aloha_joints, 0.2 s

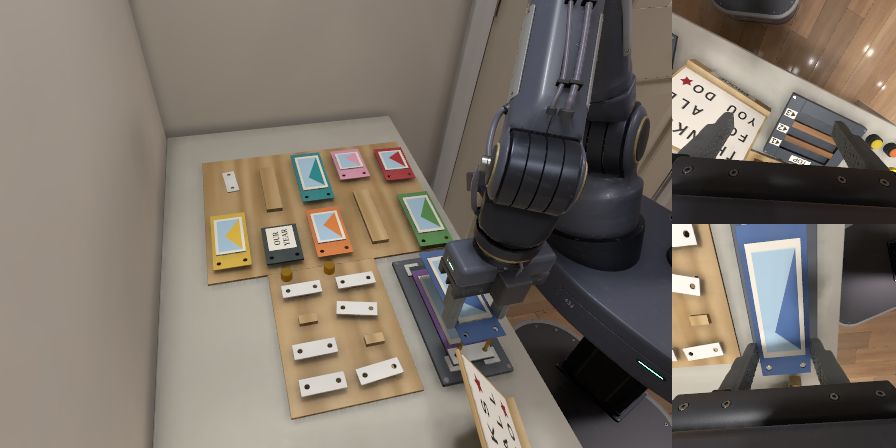R joints -14 25 9 109 -27 58 -29, 404 -108 72, 0 0 -100, -93 36 0, 57. L joints -15 19 0 86 -20 81 19, 460 183 196, 0 0 -100, 0 100 0, 110. Torso joints 415. Base. Camera 747 60 551, -42 -58 -70, -83 56 3
[-0.258, 0.334, 0.004, 1.503, -0.344, 1.409, 0.335, 1.00, -0.242, 0.430, 0.164, 1.897, -0.468, 1.014, -0.514, 0.52, 0.415, 0.000, 0.000, 0.000]

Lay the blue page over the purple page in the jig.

[-0.258, 0.334, 0.004, 1.503, -0.344, 1.409, 0.335, 1.00, -0.241, 0.441, 0.160, 1.904, -0.474, 0.996, -0.509, 0.48, 0.415, 0.000, 0.000, 0.001]
